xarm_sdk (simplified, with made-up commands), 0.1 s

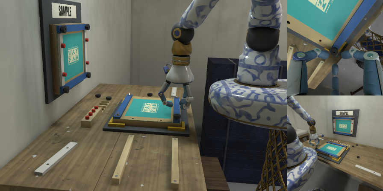R 342 121 90, 0 0 -100, -100 -6 0, 35, tips 0 -26 133, 22 13 132, -22 13 133. Base. Camera 362 1056 384, 10 -96 -27, -99 -12 3
arm.set_servo_cartesian([342.1, 120.9, 89.8, 179.7, 0.1, -86.8])
arm.set_gripper_position(211)
arm.move_thumb(0.0, -25.8, 132.7)
arm.move_index(22.0, 12.9, 132.5)
arm.move_middle(-22.2, 12.8, 132.6)
base.move(0.0, 0.0, 0.0)

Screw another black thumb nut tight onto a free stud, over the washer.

arm.set_servo_cartesian([342.4, 121.0, 91.2, 179.7, 0.2, -86.5])
arm.move_thumb(0.0, -26.0, 131.9)
arm.move_index(21.4, 12.4, 132.1)
arm.move_middle(-22.1, 12.6, 132.6)
base.move(0.1, 0.1, 0.0)
